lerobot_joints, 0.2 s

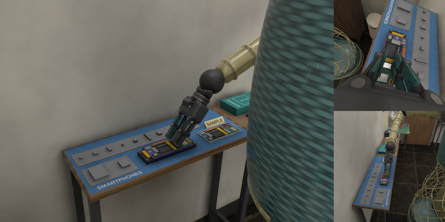R joints 78 69 63 125 71 25 -14, 538 -200 60, 21 58 -79, 95 -32 1, 21. Torso joints 814. Camera -2 550 636, 54 -70 -46, -78 -62 2
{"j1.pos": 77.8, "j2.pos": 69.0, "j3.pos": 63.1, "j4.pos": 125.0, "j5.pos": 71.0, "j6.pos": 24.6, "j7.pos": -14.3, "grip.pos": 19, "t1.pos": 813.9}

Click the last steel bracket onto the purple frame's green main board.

{"j1.pos": 77.7, "j2.pos": 69.0, "j3.pos": 63.0, "j4.pos": 125.0, "j5.pos": 70.8, "j6.pos": 24.5, "j7.pos": -14.3, "grip.pos": 15, "t1.pos": 813.8}
